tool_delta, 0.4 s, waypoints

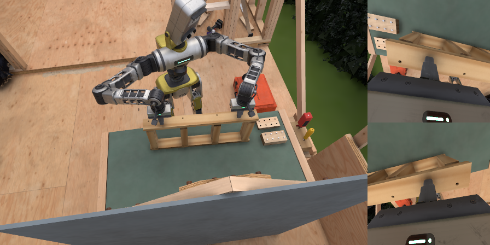R -155 1031 635, 0 100 0, -100 0 -8, 0. L 245 1030 666, 0 100 0, -100 0 -8, 0. Base. Camera 1317, -3 85 52, 100 4 0

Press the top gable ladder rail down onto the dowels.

R499500526500500500501 L500500526500500500500 B500500500
